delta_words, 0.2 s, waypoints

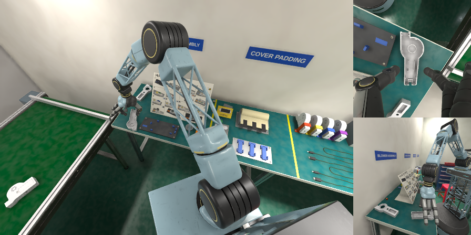R -320 818 689, -6 100 1, -100 -6 -4, 60, tips 0 -43 176, 30 125 157, 0 40 178, -30 125 157. Camera 1715, 0 78 62, 100 0 0

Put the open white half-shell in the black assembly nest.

R left 3 down 36 tipaway 0 open 1t500501499i500500499m500500500r500500499
